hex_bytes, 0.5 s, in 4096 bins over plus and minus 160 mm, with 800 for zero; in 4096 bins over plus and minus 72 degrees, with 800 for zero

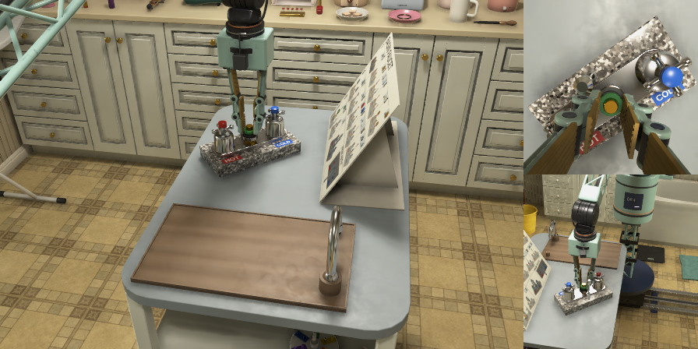R -50 669 1220, 0 100 0, 97 0 -24, 28. Base. Camera 765, -1 56 83, 100 3 0

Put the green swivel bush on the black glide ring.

7FC8018318057FD800FFF800800800
